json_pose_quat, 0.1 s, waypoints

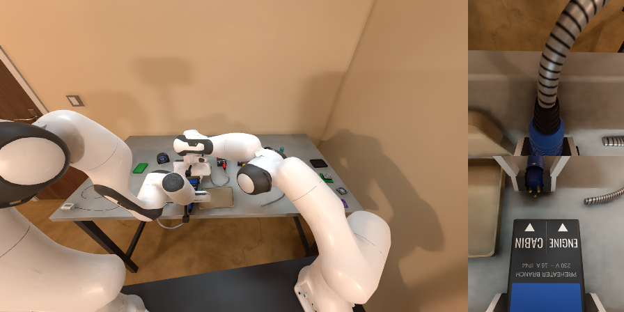R 571 134 869, -52 5 -85, 9 100 0, 60. L 439 134 869, 41 -4 -91, 9 100 0, 19. Camera -78 -12 1528, 79 -11 -61, -13 -99 0
{"right": {"position": [0.571, 0.134, 0.869], "rotation": [0.274, -0.045, -0.961, -0.012], "gripper": 0.060}, "left": {"position": [0.439, 0.134, 0.869], "rotation": [0.210, 0.046, 0.977, -0.012], "gripper": 0.019}}

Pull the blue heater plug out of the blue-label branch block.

{"right": {"position": [0.569, 0.135, 0.869], "rotation": [0.275, -0.046, -0.960, -0.013], "gripper": 0.050}, "left": {"position": [0.436, 0.134, 0.867], "rotation": [0.210, 0.045, 0.977, -0.012], "gripper": 0.031}}
